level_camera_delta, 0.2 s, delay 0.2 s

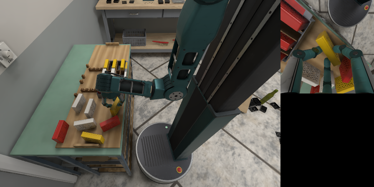R -147 581 397, 0 100 0, 18 0 -98, 31, tips 0 -22 153, 22 13 153, -20 12 153. Base. Camera 1505, -1 78 62, 100 1 0

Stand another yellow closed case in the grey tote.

R500478499500500500481t500507498i492495497m506496497
